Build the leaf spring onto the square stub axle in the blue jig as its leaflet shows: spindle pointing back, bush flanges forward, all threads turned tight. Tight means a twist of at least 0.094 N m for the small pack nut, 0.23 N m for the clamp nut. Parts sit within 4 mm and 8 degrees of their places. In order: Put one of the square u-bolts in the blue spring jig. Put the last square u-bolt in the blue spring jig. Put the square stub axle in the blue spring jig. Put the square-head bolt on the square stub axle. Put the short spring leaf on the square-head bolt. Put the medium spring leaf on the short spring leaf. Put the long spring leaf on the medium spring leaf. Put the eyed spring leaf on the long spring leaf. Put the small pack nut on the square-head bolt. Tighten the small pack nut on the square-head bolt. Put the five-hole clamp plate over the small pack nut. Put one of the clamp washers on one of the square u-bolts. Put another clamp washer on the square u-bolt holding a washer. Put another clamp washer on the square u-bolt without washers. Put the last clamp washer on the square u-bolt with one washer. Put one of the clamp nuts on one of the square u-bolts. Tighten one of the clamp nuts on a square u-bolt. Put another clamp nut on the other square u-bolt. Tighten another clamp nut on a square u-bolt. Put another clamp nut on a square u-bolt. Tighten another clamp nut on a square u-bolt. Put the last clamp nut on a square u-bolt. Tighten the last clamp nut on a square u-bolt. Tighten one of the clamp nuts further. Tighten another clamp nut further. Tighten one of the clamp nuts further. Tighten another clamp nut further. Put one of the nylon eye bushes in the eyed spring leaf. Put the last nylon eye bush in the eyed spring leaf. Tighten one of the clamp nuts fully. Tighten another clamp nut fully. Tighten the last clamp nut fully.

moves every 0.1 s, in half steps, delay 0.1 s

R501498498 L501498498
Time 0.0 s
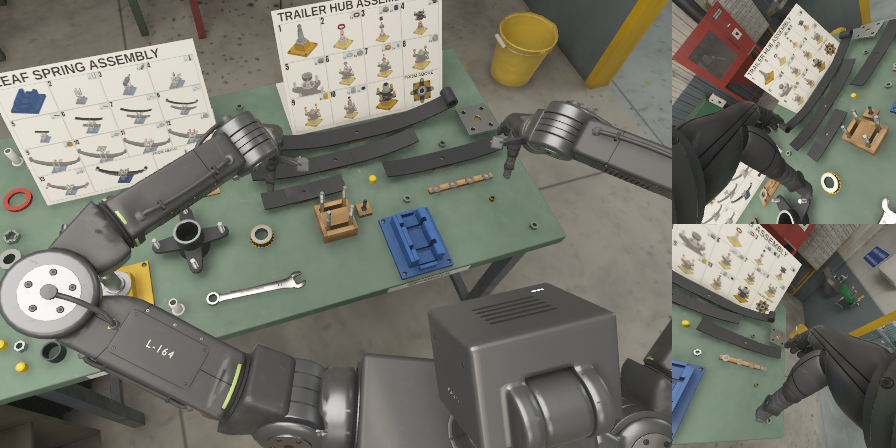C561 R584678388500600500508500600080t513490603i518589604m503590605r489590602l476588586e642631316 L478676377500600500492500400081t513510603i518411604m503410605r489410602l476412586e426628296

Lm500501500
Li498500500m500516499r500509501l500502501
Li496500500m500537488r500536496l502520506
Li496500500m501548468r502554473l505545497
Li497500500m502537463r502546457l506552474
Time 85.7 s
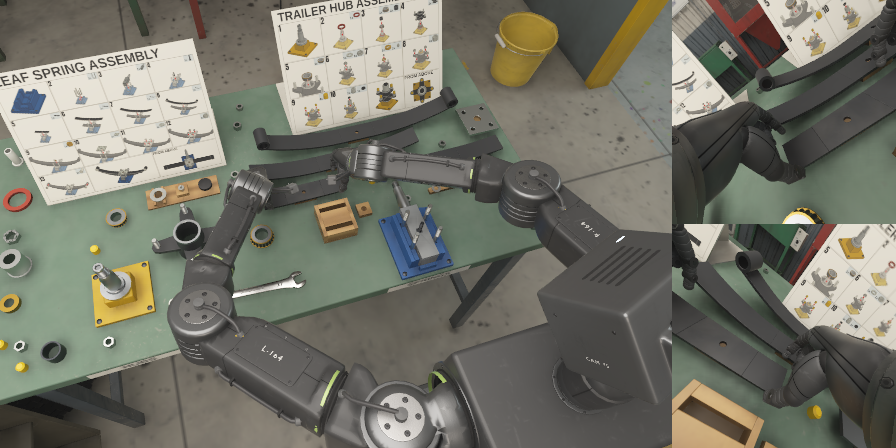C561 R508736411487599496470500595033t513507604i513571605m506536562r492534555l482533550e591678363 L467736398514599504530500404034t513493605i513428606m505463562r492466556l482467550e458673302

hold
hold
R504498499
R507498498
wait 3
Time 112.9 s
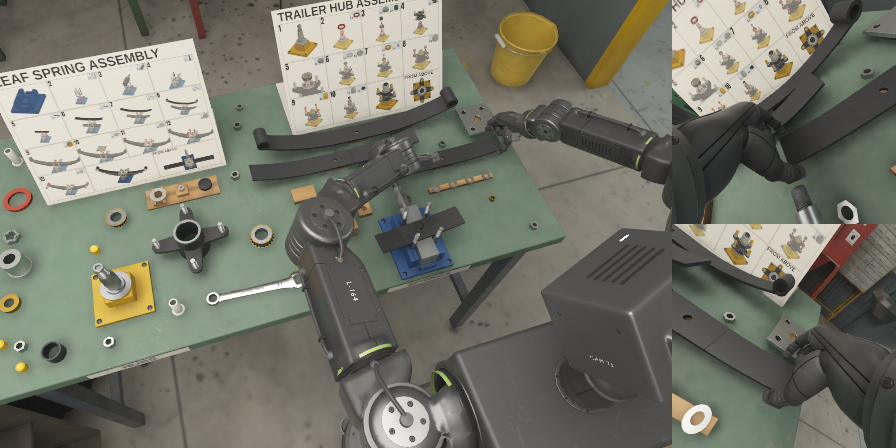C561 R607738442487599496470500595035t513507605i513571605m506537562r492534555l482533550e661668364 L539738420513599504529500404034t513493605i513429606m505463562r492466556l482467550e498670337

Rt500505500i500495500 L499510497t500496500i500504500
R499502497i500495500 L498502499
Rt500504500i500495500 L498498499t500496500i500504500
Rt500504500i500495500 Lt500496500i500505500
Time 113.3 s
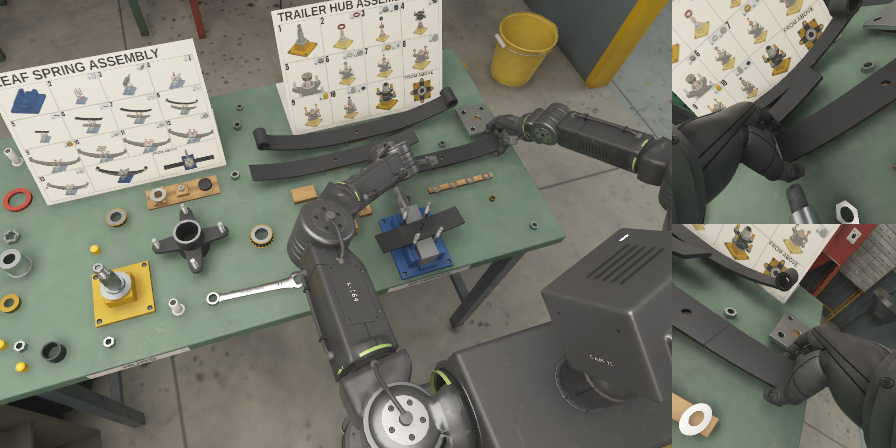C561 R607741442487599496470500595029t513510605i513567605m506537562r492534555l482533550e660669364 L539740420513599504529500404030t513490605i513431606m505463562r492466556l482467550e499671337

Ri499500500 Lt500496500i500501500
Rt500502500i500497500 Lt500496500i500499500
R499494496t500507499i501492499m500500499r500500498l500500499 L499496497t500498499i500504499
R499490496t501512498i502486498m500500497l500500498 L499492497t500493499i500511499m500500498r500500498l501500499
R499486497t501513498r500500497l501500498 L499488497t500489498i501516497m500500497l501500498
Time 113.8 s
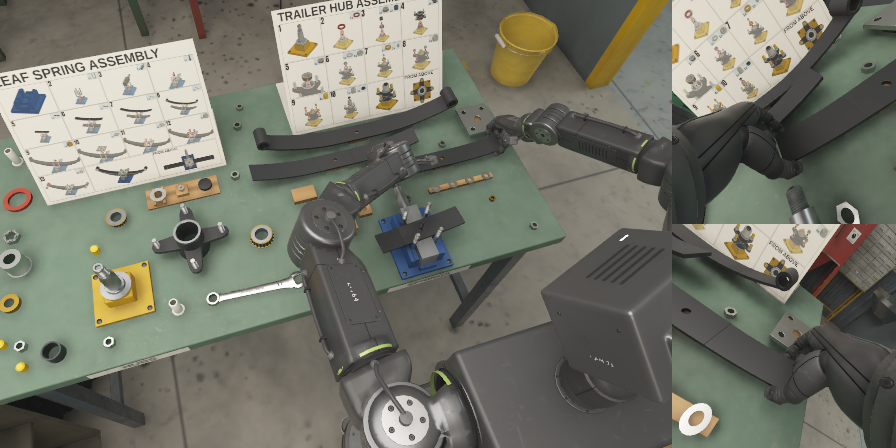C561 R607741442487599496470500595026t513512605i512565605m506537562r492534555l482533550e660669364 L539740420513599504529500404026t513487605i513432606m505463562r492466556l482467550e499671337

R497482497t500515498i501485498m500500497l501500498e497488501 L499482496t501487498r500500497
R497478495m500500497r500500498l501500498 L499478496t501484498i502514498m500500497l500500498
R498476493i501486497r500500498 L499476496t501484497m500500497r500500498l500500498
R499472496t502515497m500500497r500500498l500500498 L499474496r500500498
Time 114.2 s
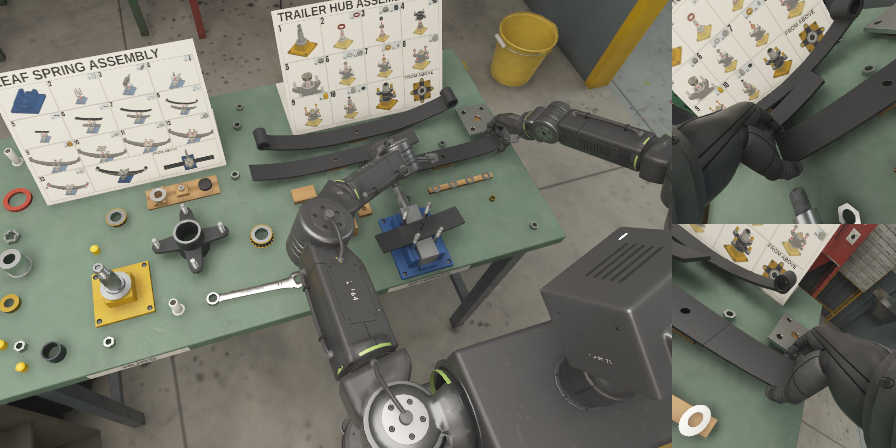C561 R607739442487599496470500595024t513513605i513564605m506537559r492534552l483533548e661668364 L539739421513599504529500404025t512487604i512437605m505463560r492466553l483467548e498670337

R499474496 L499474497m500500497r500500498l501500498
R499478497m500500498r500500498l500500498 L499478497
R497482497t501514498m500500498r500500498 L499484496t501486498m500500498r500500498l500500498
Li501515497m500500498r500500498l500500498
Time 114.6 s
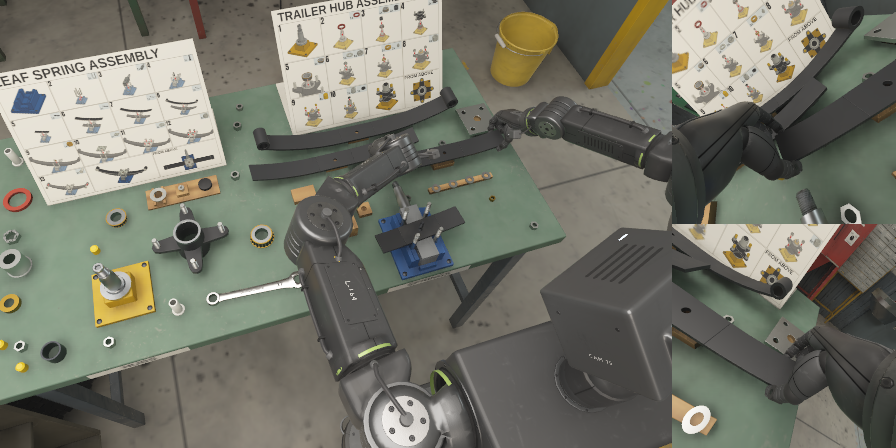C561 R607735442487599496470500595024t513513604i512563605m506537555r492533550l482533545e662666363 L539735421513599505530500404024t512486604i513435605m505463556r492467551l483467546e498668337

L499494496
R499494496m500501499r499501499l500501499
Li502514498m500499499r500499499l500499499
hold
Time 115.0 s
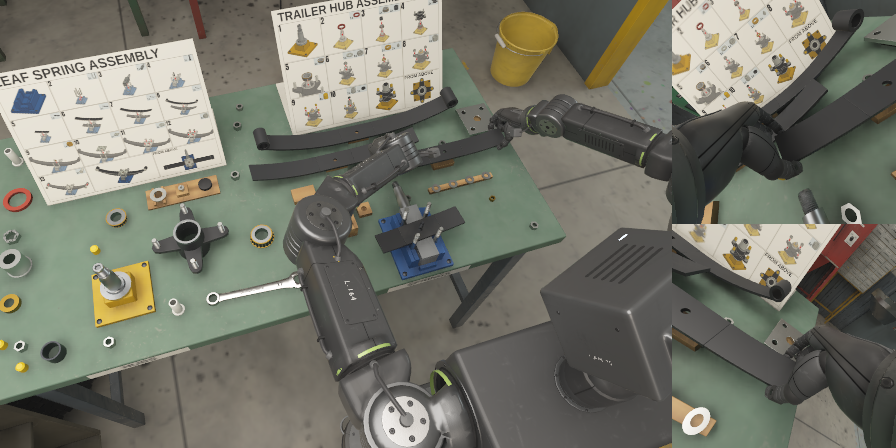C561 R607734442487599496470500595024t512513604i512563605m506537554r492533549l482533544e662666363 L539734420513599504529500404024t512487605i512436605m505463554r492467549l482467544e497668337

hold
R499472496t501515498r500501499l500501499 L497472495
R498444493 L498444493m500500499r499499499l500499499
R493414481 L493414481
R488398465e523456486 L488398465498500499500e465436485
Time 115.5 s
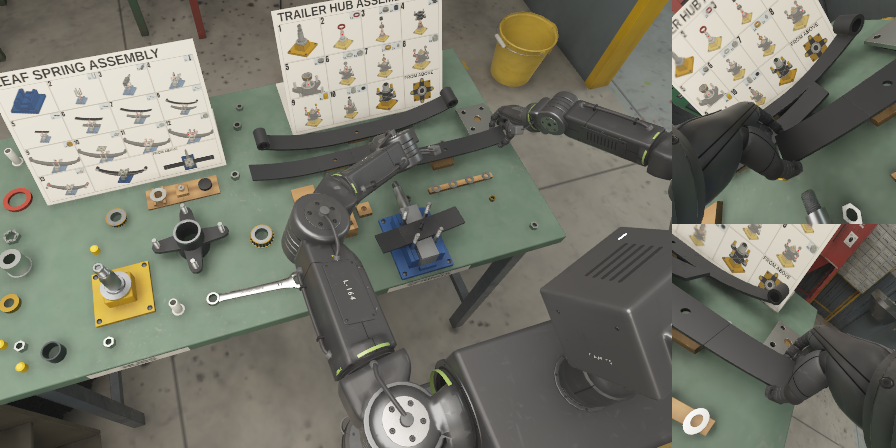C561 R607731442487599496470500595025t512513605i512563605m506538553r491535547l482535543e663664363 L539731420513599504530500404025t512487605i512436605m505462553r492466548l482466543e496666336

R478404436e531456481 L477404438e446432472
R469422413498500499500e535464475 L467422412
R461452391e536476473 L461452391r500499499
R456474381 L456474381
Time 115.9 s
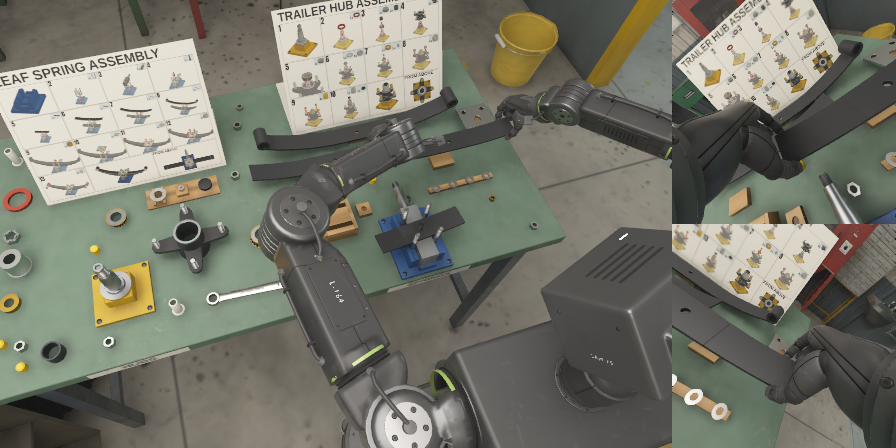C561 R605717435487599496470500596025t512513605i512563605m506538553r492535547l482535543e669657359 L537716414514599504530500404025t512487605i512436605m505462552r491465547l482465543e487655332

R455488377 L454488379496500499500
R456492375496498501500 L455492377
R456494375 L455494377e429492425
R457496375 L455494377496500501500e433490420
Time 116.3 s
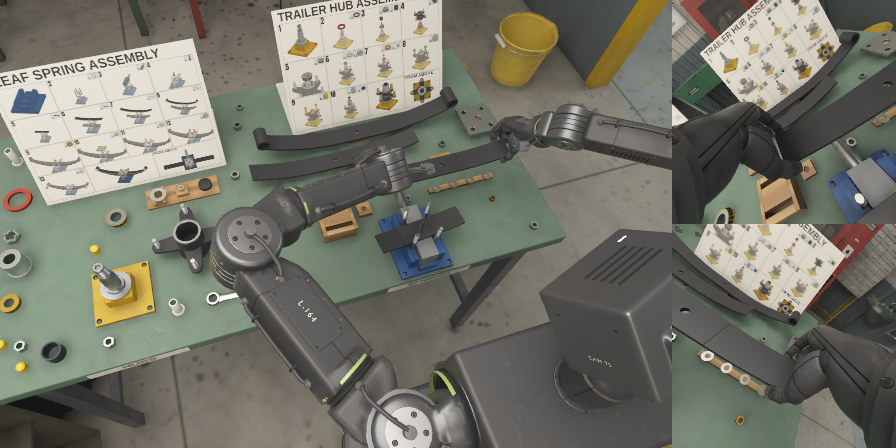C561 R596712412487599496470500596025t512513605i512563605m506538553r492535547l482535543e674656355 L528712391514599504530500405025t512487605i512436605m505462552r491464547l482465542e471651320

R458498382 L458498382e439496420
R461500391 L461500391e449500423
R469502413 L469502413e460504435
R478504436 L478506436e475504454
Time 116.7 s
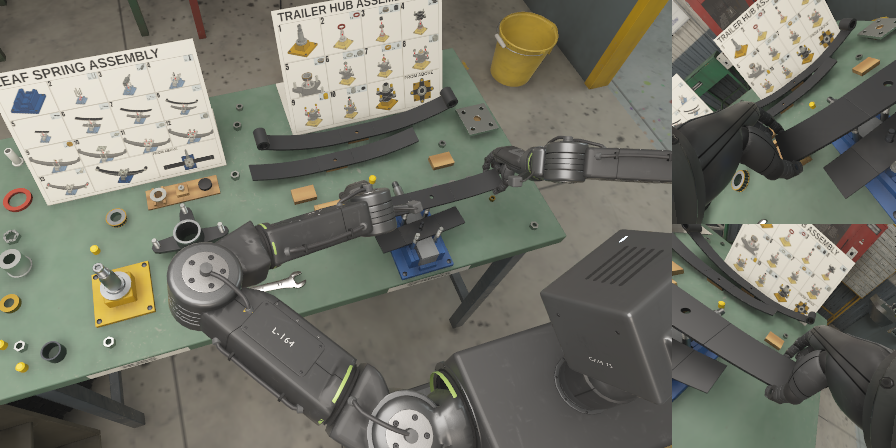C561 R589712394487599495470501595025t513513605i512563605m506538553r492535547l482535543e675656354 L522711373514599503530499405025t512487605i512436605m505462552r491464547l482465542e460651305

R489506461 L487506460
R494506479498500499500 L494504479
L499502491
R499500496
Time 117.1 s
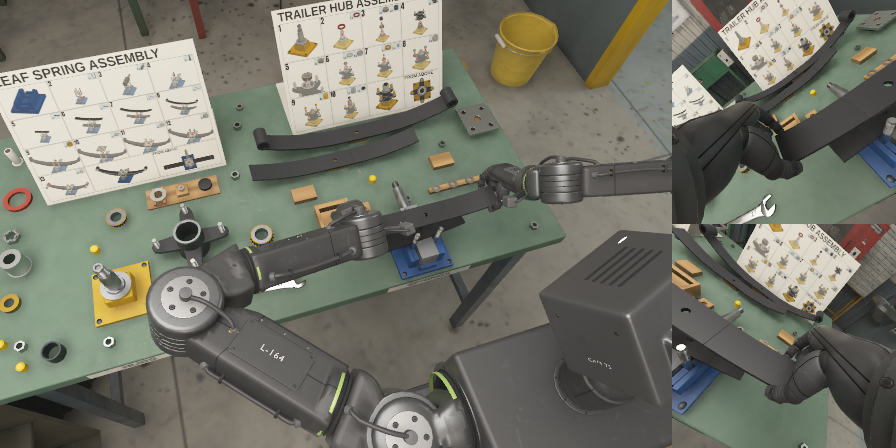C561 R586713384487599494470501595025t513513605i512563605m506538553r492535547l482535543e673656355 L518712363514599503530498405025t512487605i512436605m505462552r491464547l482465542e456651299

hold
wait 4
R503496499 L501498498
hold
hold
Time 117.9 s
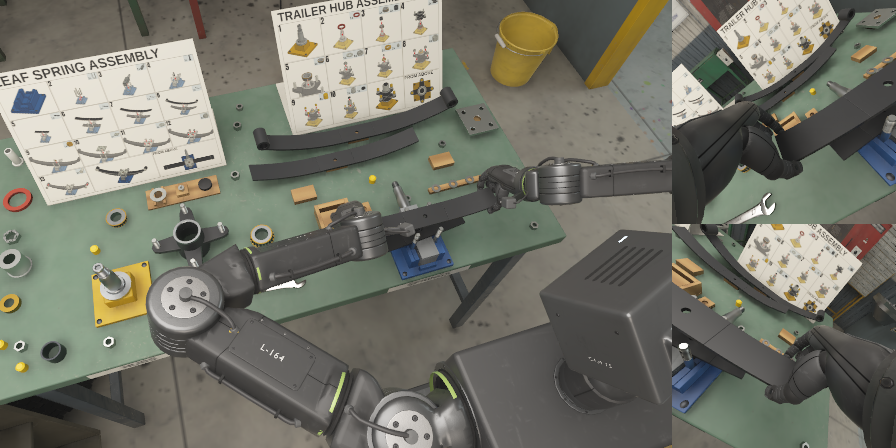C561 R585713384487599494470502595025t513513605i512563605m506538553r492535547l482535543e673656356 L518713362514599502530498405025t512487605i512436605m505462552r491464547l482465542e456652299

hold
R501500498 L503500499
R502504501 L502504501
R502506501 L502508501
R502508501 L501510498
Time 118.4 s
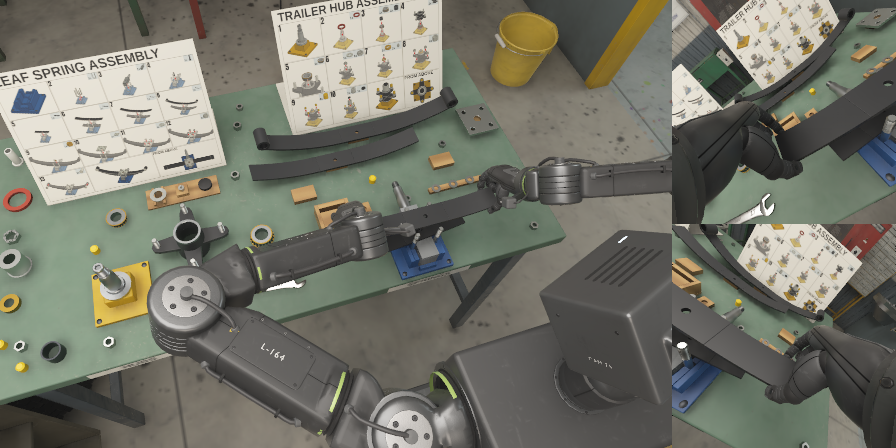C561 R586714384487599494470502595025t513513605i512563605m506538553r492535547l482535543e673656356 L518713363514599502530498405025t512487605i512436605m505462552r491464547l482465542e456652299

R501510498 L501512496
R499514496 L499512496
R499514496 L501514498
R501512496 L501514498
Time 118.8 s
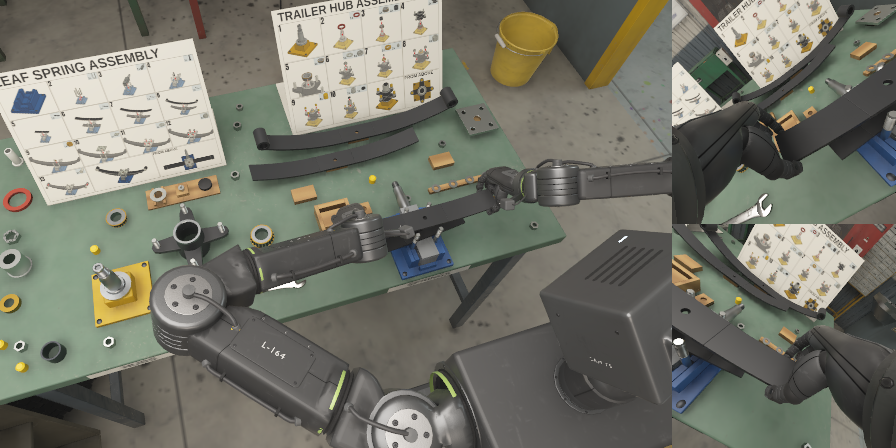C561 R586716384487599494470502595025t513513605i512563605m506538553r492535547l482535543e673657356 L518716363514599502530498405025t513487605i512436605m505462552r491464547l482465542e456653300

R501510498 L501512498
R501510498 L501508496
R501508498 L501508496
R501508496 L501508496
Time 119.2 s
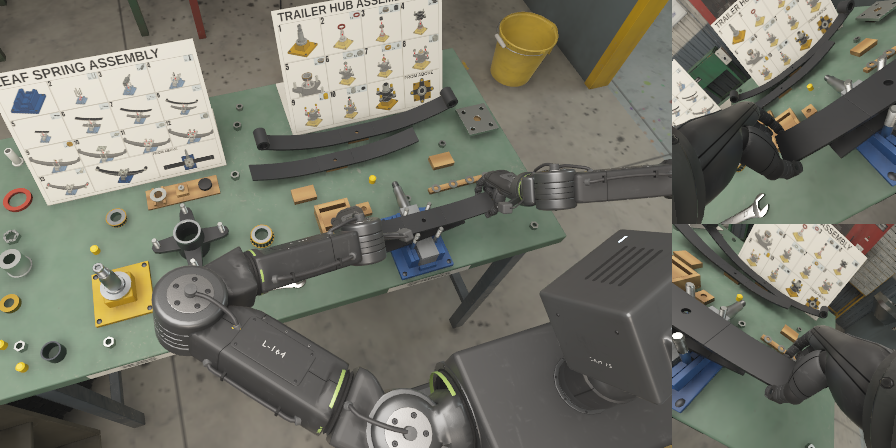C561 R586719384487599494470502595025t513513605i512563605m506538553r492535547l482535543e673659356 L518719363514599502530498405025t512487605i512436605m505462552r491464547l482465542e457655300

R501506496 L501506498
hold
R501500498 L499500497
hold
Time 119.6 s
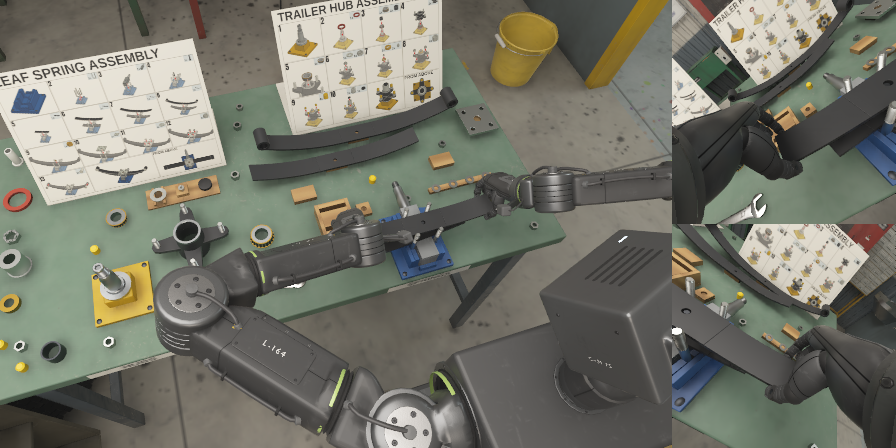C561 R586721384487599494470502595025t513513605i512563605m506538553r492535547l482535543e673660356 L518720363514599502530498405025t512487605i512436605m505462552r491464547l482465542e457656301

hold
hold
hold
R501506498 L501504498
R501514498e494498505 L501514496
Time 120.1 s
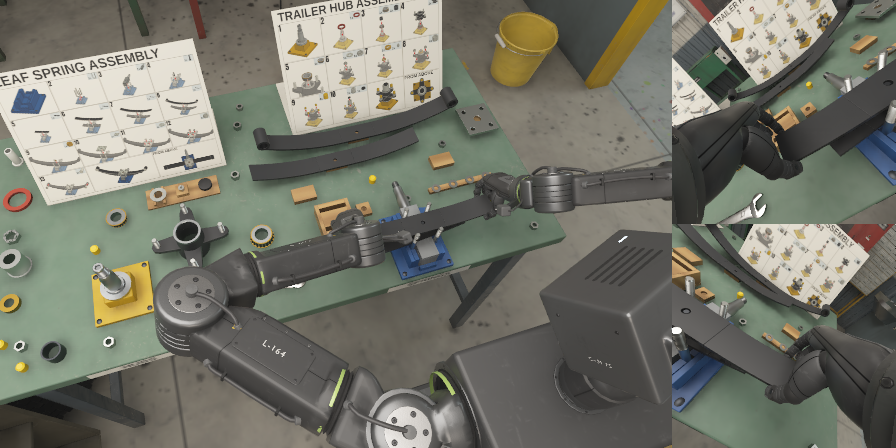C561 R586721384487599494470502595025t513513605i512563605m506538553r492535547l482535543e673660356 L518721363514599502530498405025t512487605i512436605m505462552r491464547l482465542e457656301

R501522496e490506505 L501522496
R501522498e496510505 L501524498
R501522496e494512505 L499524497
R501520498t500511499i502490499r500501500 L501520498t501489498i501510498
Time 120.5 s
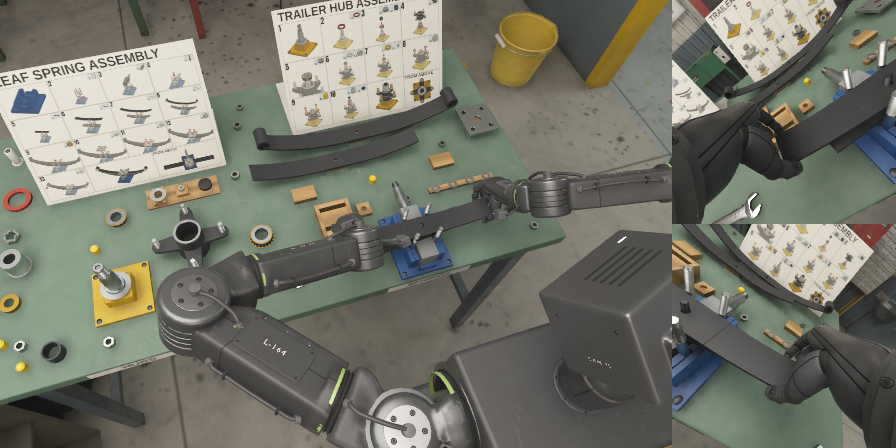C561 R586725384487599494470502595025t513513605i512563605m506538553r492535547l482535543e672661357 L518725363514599502530498405025t512487605i512436605m505462552r491464547l482465542e457658301

R501514496t500504500i501497500 L501514496t500496500i500503500
Rt500499500i500501500r500499500 Lt500501500i500499500
Ri499501500r500499500
Rt500498500i499501500 Lt500502500i500498500
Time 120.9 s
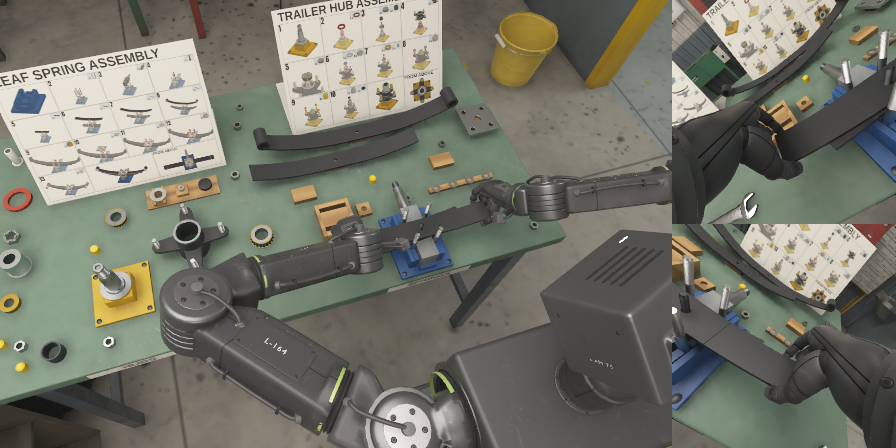C561 R586727384487599494470502595027t513512605i513565605m506538553r492535547l482535543e671662357 L518727363514599502530498405026t512487605i512435606m505462552r491464547l482465542e457660302

Rt500497500i500502500 Lt500503500i500498500
Rt500494500i500506500m500500501r500500501l500500501 Lt500506500i500494500m500500502r500501501l500500501
Rt500494500i501508500m500499504r500500503l501498502 Lt500507500i500492500m500501505r500502503l501502502
Rm500500505r500501504l500499504 Lt500505500i500494500m500501507r500501505l500501504
Rt500498500m500500505r500499505l500499503 Lm500501506r500501504l500502505
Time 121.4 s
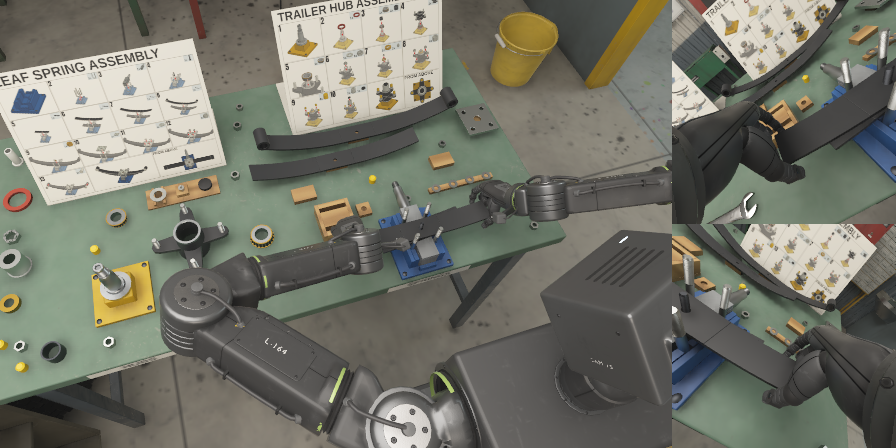C561 R586728384487599494470502595036t513506605i512572605m506537555r492534549l482534544e671662357 L518727363514599502530498405036t512494605i512428606m505463555r492466548l482466544e457660302

Ri500501500m500500505 Lm500500505l500501504
Rr500500502l501499503 Lr500499503l500501503
Rm500499503r500500502l501499503 Lm500500502r500499503
Lr500500503
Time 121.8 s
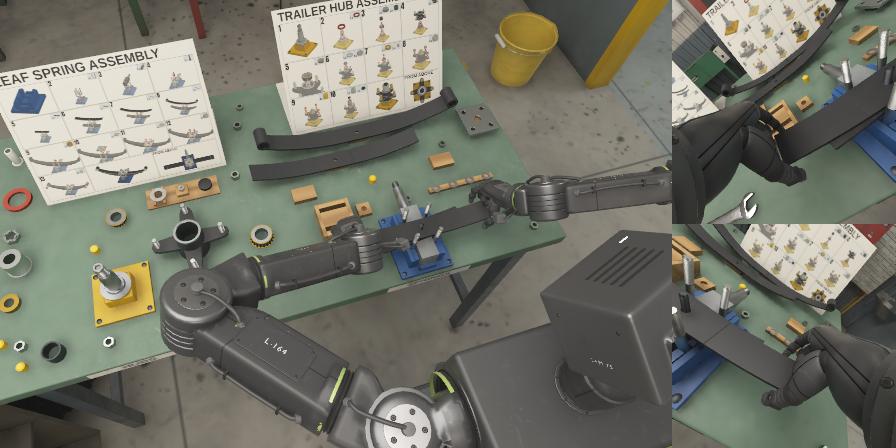C561 R586728384487599494470502595038t513504605i513574605m506537561r492534553l482533548e671662357 L518727363514599502530498405038t512495605i512426606m505463561r492466553l482467548e457660302

Rr500500502 Ll501500501
Rl500500501
Rt500497500i500504500 Lt500504500i500496500
Rt500494500i500507500 Lt500507500i500493500
Lt500506500
hold
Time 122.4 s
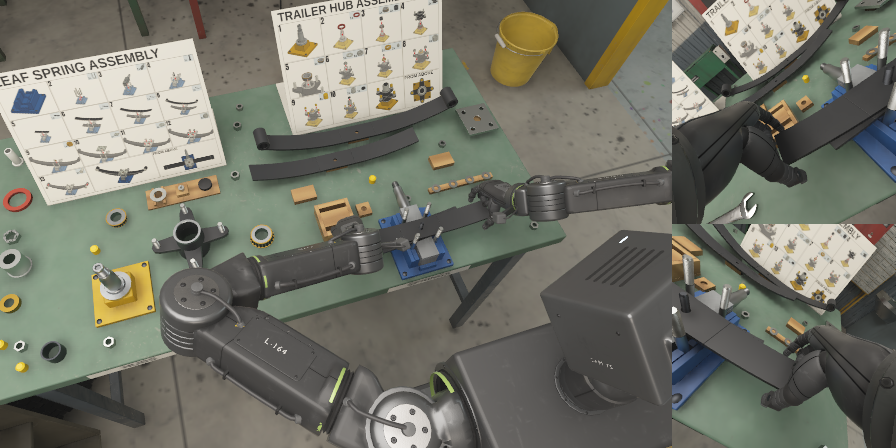C561 R586728384487599494470502595040t513503605i513576605m506536562r492534555l482532550e671662357 L518727363514599502530498405041t512497605i512424606m505464562r492466555l482467550e457660302

R497500497 L503500499
R483500493 L518500504
R468502488 L537502510
R455504484502500501500 L552506514503500499500e532502552
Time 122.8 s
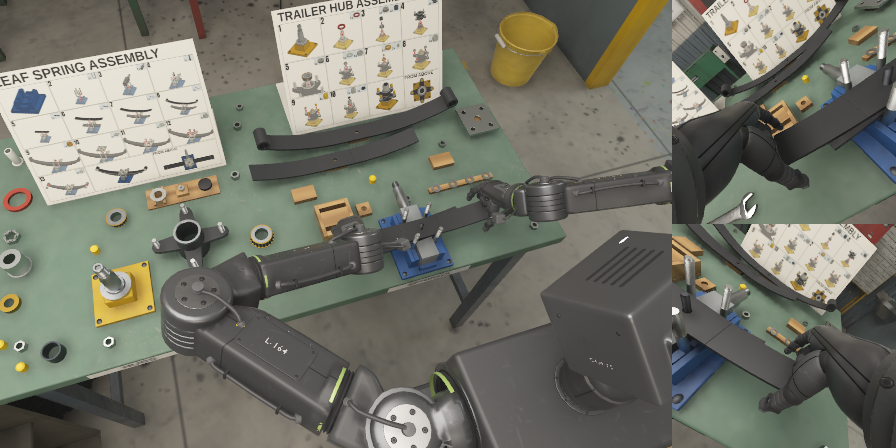C561 R585728384487599494470502595047t513498605i513580605m506536562r492534555l482532550e671662358 L519727363514599502530498405048t512502605i512419606m505464562r492466555l482467550e457660303

R447506481 L560508517e538508558
R451504482 L554508515504500499500e538508552
R461502484502500501500 L544504512e530508543
R476502488 L527502507e522506524
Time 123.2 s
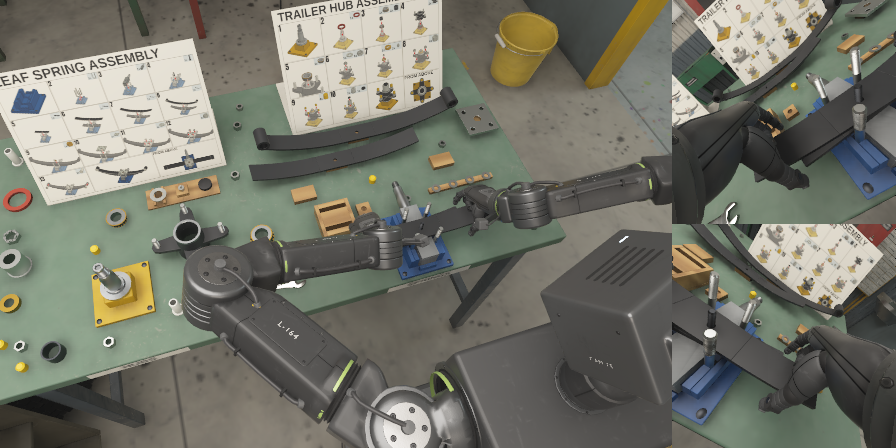C561 R577729382487599495470501595047t513498605i513580605m506536562r492534555l482532550e663663363 L527729366514599503530498405048t512502605i512419606m505464562r492466555l482467550e464661312

Le509504511
hold
R501498498t500502500i500497500 Lt500498500i500502500
Rt500504500i500495500 Lt500496500i500504500
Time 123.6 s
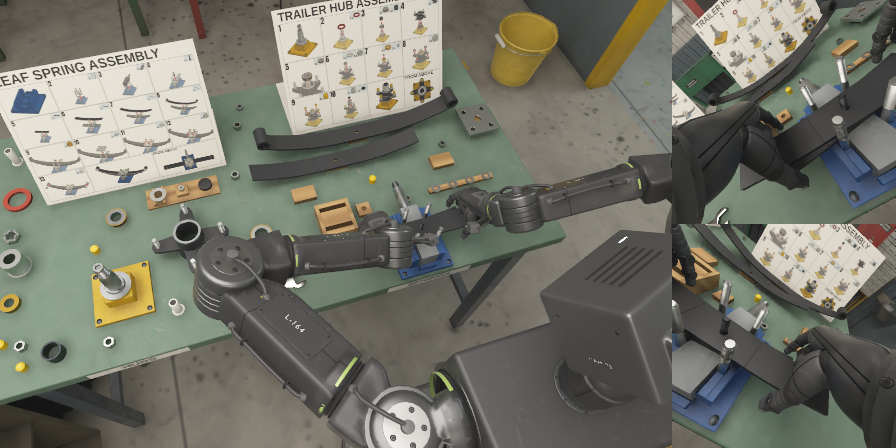C561 R573729380487599495470501595047t513498605i513580605m506536562r492534555l482532550e659664365 L532729367514599504530500405048t512502605i512419606m505464562r492466555l482467550e466662315

hold
Rt500503500i500496500 Lt500496500i500503500
Rt500503500i500495500 Lt500497500i500503500
Rt500503500i499500500 Lt500497500i500503500
Rt500503500i500501500 Lt500497500i500503500
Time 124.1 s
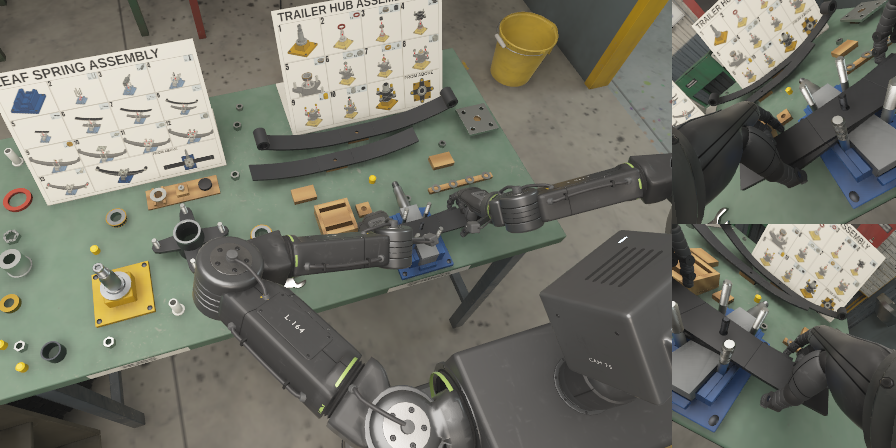C561 R574729380487599495470501595040t513503605i513575605m506536562r492534555l482532550e660664364 L532729367514599504530500405041t513497605i512424606m505464562r492466555l482467550e466662315

Rt500503500 Lt500497500i500503500
Rt500503500 Lt500497500i500504500
Lt500502500
Rt500503500 Li500504500
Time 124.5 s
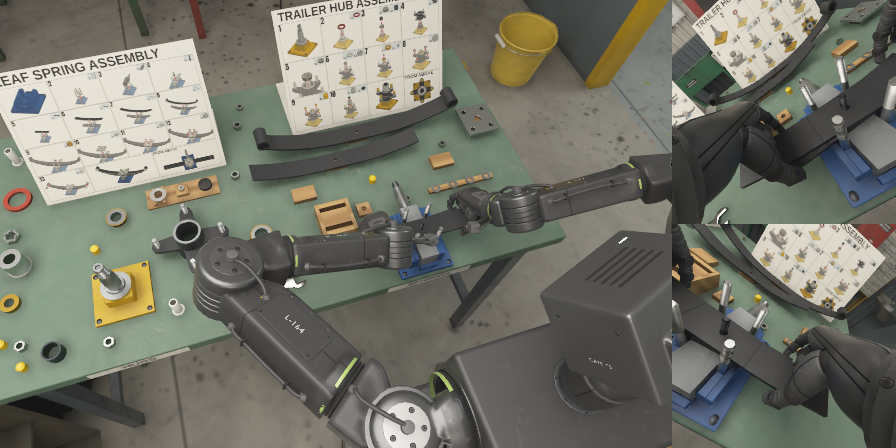C561 R574729380487599495470501595037t513506605i513576605m506536562r492534555l482532550e660664364 L532729367514599504530500405036t513495605i512428606m505464562r492466555l482467550e466662315

Li500504500
Rt500502500 Li500504500
Rt500502500 Lt500501500i500505500
Rt500502500 Li500501500
Rt500502500 Lt500496500i501505499
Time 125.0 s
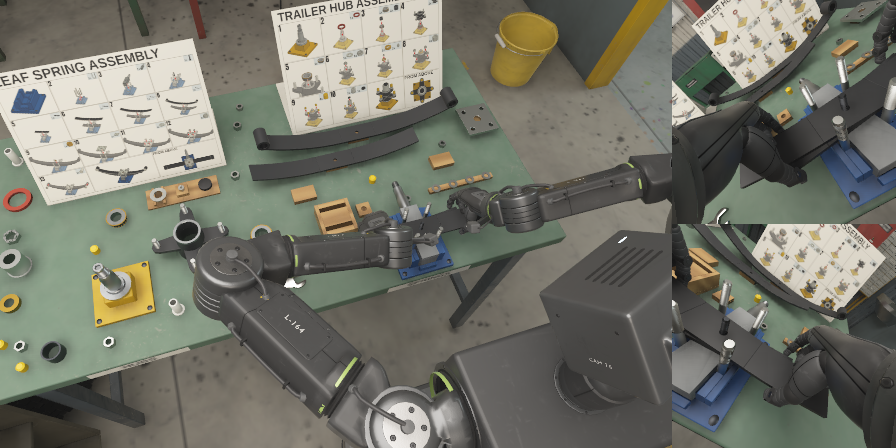C561 R574729380487599495470501595034t513509605i513576605m506536562r492534555l482532550e660664364 L532729367514599504530500405036t512497605i512434606m505464562r492466555l482467550e466662315

Rt500503500 Lt500491500i501509499m500500498r500500498l500499498
Lt501488500i502512498m500500497l501500498
Rt500503500 Lr500500497l501500498
Rt500503500 Lt501487499i501511498m500500497l501500498
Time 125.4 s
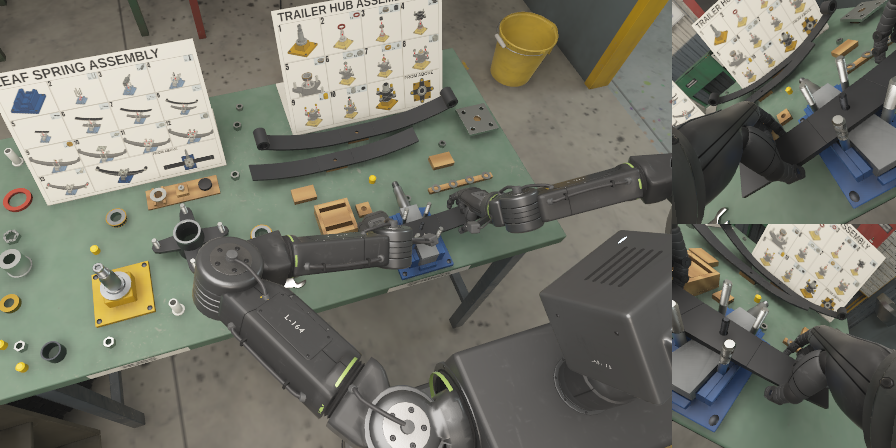C561 R574729380487599495470501595031t513512605i513576605m506536562r492534555l482532550e660664364 L532729367514599504530500405029t513493605i513439605m505464560r492466553l483467548e466662315

Lm500500497r500500498l500500498
Rt500503500 Lr500500498l500500498
Rt500503500 Lm500500497r500500498l500500498
Rt500503500 Li501511498r500500498
Rt500503500
Rt500499500 Lm500499498r500499498l500499499
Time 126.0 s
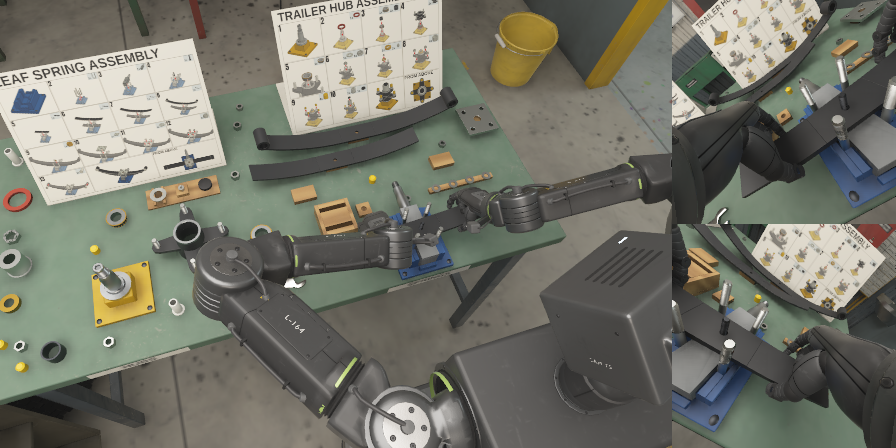C561 R574729380487599495470501595027t513516605i513576605m506536562r492534555l482532550e660664364 L532729367514599504530500405028t513492605i513439605m506463555r492466550l482467545e466662315

Rt500503499i500495500
Rt500508498i500490500m500500498r500500498l500500498
Rt501512498i501487500m500500497l501500498
Rr500500497 Lm500500499r500499499l500499499
Rt501511498i501488500m500500497l501500498
Rm500500497r500500498
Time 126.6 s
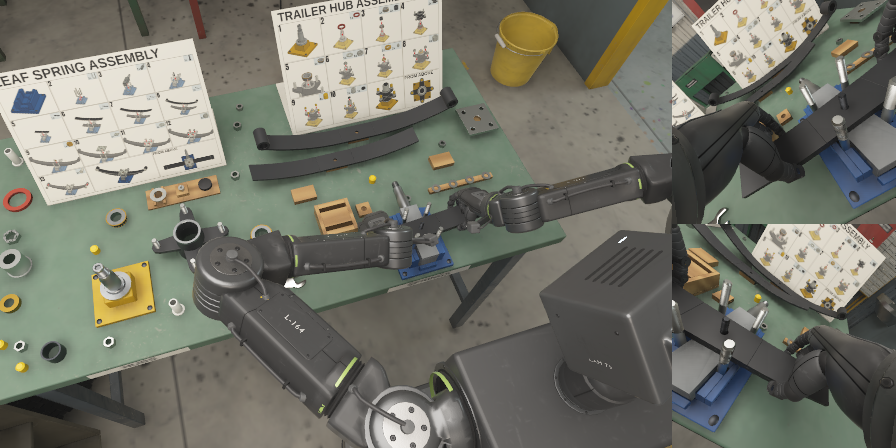C561 R574729380487599495470501595023t513519604i513572605m506536560r492534553l483532548e660664364 L532729367514599504530500405028t512492605i512439605m506462553r492465548l482466544e466662315

Rt501511497r500500498l500500498
Rm500500497r500500498l500500498
hold
Rt501511498i501488499m500500497r500500498l500501498
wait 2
